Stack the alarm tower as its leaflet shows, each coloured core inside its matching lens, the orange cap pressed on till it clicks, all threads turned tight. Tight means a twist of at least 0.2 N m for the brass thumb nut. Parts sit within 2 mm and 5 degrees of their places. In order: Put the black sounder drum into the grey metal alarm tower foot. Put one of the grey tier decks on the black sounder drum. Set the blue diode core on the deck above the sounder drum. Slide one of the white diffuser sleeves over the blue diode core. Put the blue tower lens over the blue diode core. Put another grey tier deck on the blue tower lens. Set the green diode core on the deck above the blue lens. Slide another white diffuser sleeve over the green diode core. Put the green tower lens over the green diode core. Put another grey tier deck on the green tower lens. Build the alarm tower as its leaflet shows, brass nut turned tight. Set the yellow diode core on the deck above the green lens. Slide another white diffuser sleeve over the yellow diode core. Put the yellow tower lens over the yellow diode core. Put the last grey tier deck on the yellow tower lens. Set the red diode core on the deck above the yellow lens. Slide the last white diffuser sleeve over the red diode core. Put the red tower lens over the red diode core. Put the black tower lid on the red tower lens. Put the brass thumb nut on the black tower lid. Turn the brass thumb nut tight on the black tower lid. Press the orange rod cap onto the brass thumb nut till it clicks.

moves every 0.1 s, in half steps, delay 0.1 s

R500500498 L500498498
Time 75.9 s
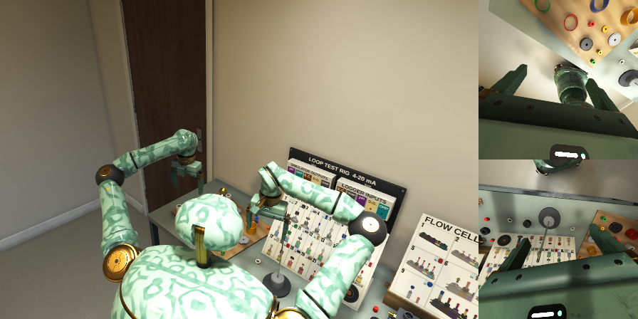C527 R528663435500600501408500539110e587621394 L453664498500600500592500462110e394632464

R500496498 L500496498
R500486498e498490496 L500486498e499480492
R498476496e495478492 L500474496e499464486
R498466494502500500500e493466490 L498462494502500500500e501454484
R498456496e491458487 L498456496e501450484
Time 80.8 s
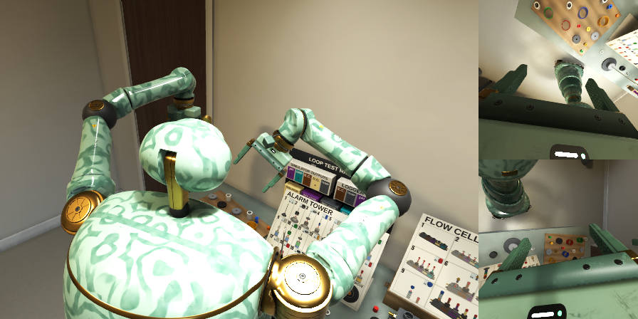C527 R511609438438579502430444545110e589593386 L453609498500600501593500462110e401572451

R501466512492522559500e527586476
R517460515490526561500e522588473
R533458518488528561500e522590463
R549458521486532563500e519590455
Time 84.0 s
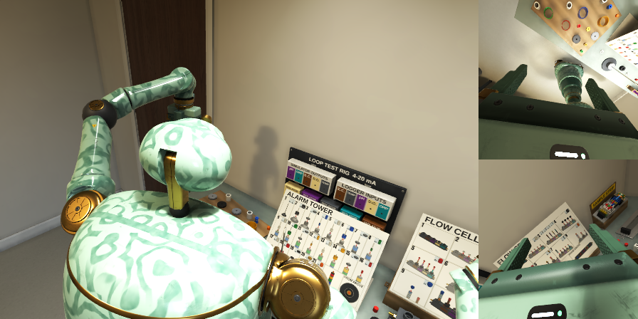C527 R673631364591528529524522405110e585641291 L453609498500600501593500462110e401572451

R502530408482526533500
R497522418486520531500
R491518426488518531500
R488512437490514529500
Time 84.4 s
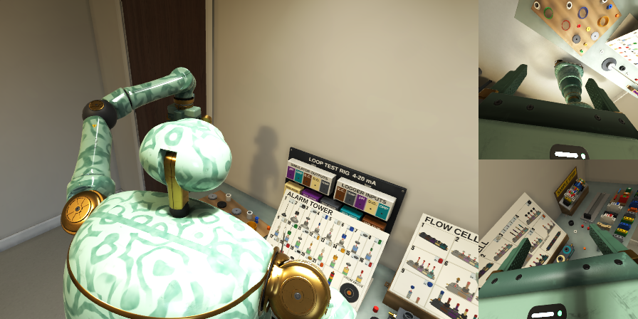C527 R675637345585552508502512401110e585638289 L453609498500600501593500462110e401572451

R487510447492512525500
R487508455491508521500
R487504461493506518500
R488502469495504514500
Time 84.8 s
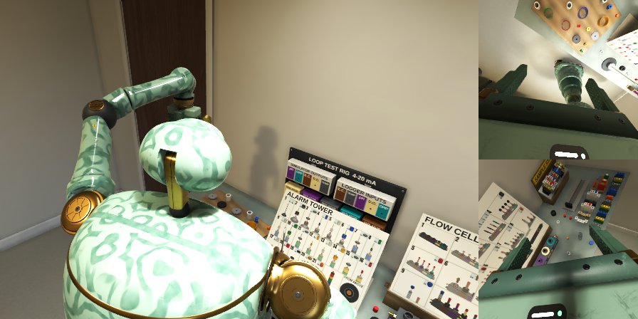C527 R672640333574567498492505400110e585636289 L453609498500600501593500462110e401572451

R488500475495504512500
R491500481497502510500
R493500488498502506500
R495500492
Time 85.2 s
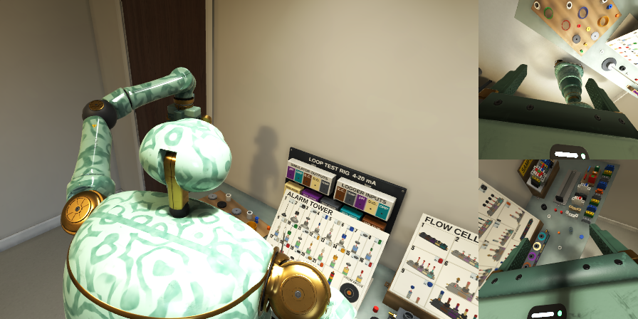C527 R670640328568573494490501401110e585635288 L453609498500600501593500462110e401572451

R498500496498500502500
hold
hold
hold
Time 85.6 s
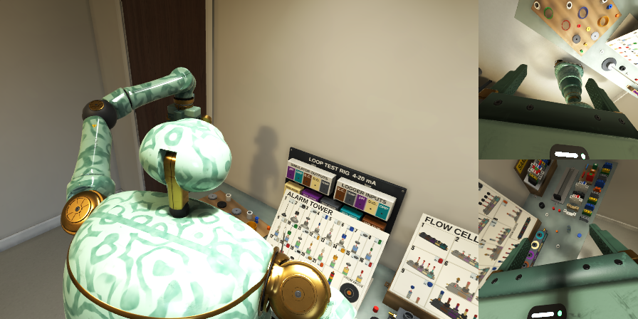C527 R669640327566575493489500401110e585634288 L453609498500600501593500462110e401572451

B501503500
R500498500 B503509500
B506515500
B509522499
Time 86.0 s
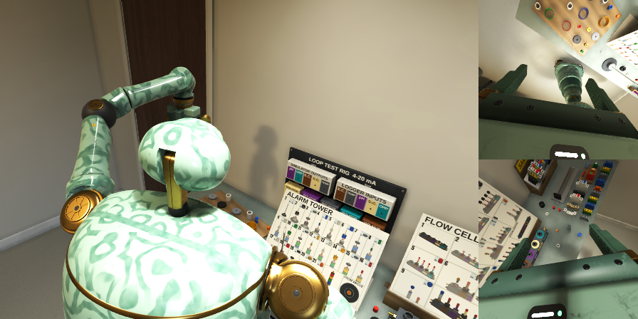C527 R668641328566575493489500401110e584634289 L452609499500600501593501462110e400572452

B511528499
B514534499
B516539499
B518545499
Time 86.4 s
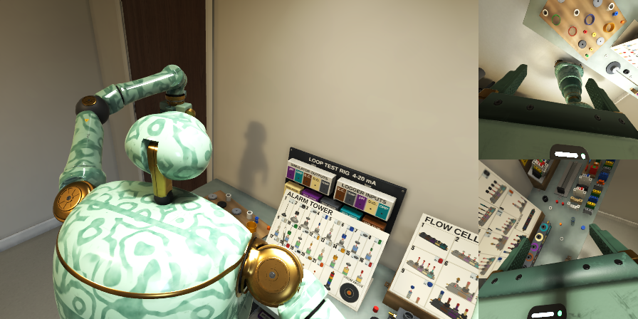C527 R658640337566575493489500401110e576634297 L442609508500600501592501462110e392572460

B519550499
B521554499
B523558499
B525561499
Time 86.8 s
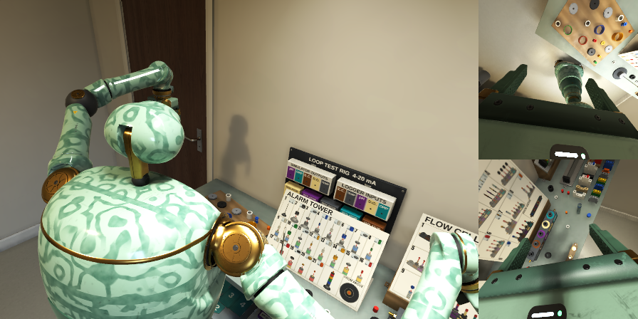C527 R642640353566575493489500401110e560634312 L426609525500600501592500462110e376572476

B525564498
B526567498
B527569498
R498498500 B528569499
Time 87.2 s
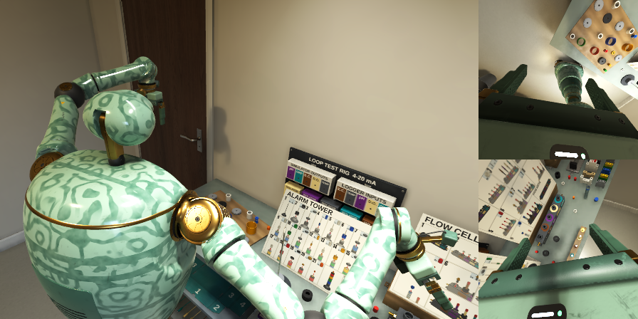C527 R621640372566575492488500401110e539634332 L406609546500600501592500461110e356572496

B528569499
B528570499
B527570498
B527568498
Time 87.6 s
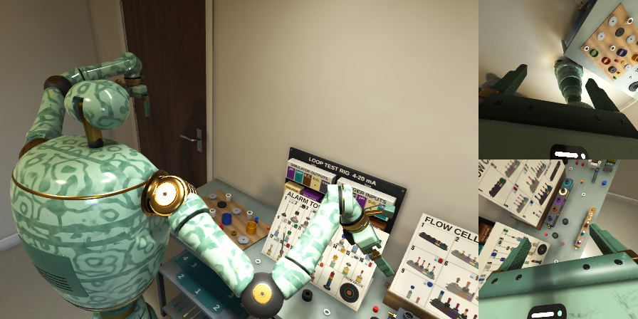C527 R598640394566575492488500401110e516634354 L384609568500600501592500461110e334572519

B526566498
B525564499
B524560499
B523557499
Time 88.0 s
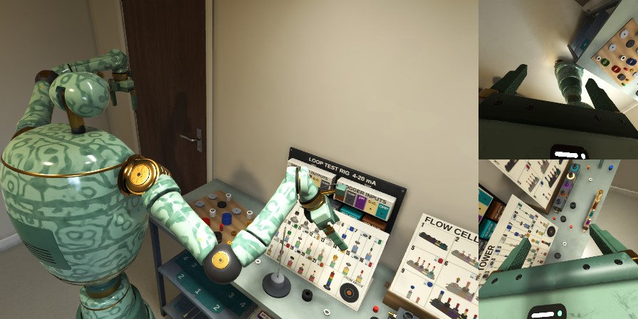C527 R577640415566574491487500401110e495634375 L364609590500600501592500460110e313572541

B521553499
B519548499
B517543499
B515539499
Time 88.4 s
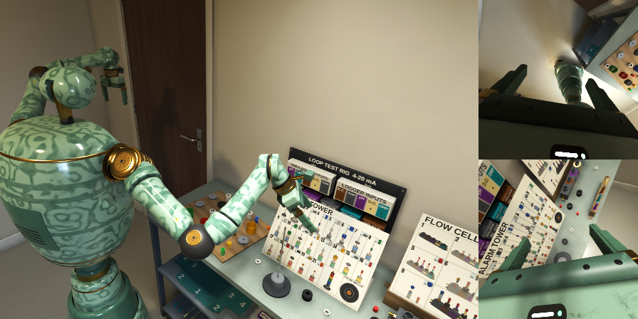C527 R560640431566574491487500401110e478634392 L348609606500600501592500460110e297572558

B513533499
B511527499
B508520499
B505514500
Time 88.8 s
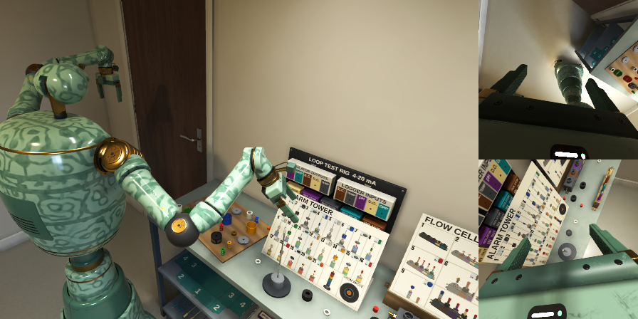C527 R550640440566574491487500401110e467634403 L338609617500600501592500460110e286572570

B503508500
hold
hold
hold
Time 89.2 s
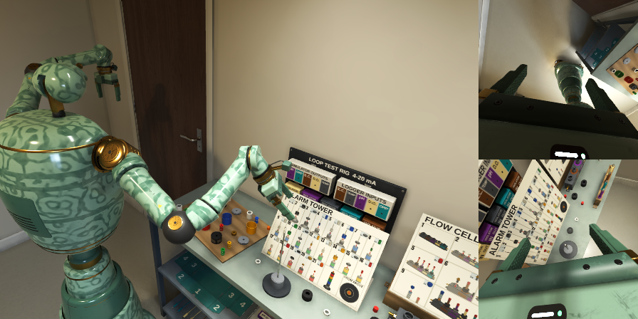C527 R548640442566574491487500401110e463634406 L336609618500600501592500460110e283572573

Re502506506
Re503522516
Re506534526
R500500500e506538532
